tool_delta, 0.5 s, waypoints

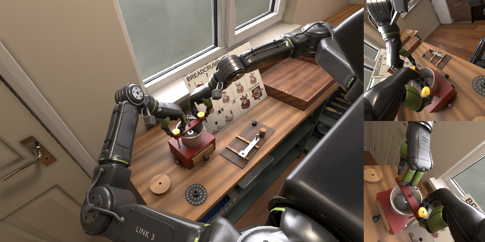R 7 505 559, 0 100 0, -93 0 38, 20, tips 12 29 124, 23 64 125, 6 63 125, -10 43 56, -22 42 51. L -91 503 479, 0 100 1, -89 1 -45, 20, tips 19 -29 124, 24 -64 125, 6 -64 125, -10 -42 56, -22 -41 51. Base. Camera 682, -9 69 72, 99 13 0

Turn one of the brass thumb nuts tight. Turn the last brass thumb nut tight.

R500500499500500558485t509514496i499492498m500495498r500500500l500500501 L498500499499500565485t491489496i499506498m500505498r500500500l501501501 B500500500
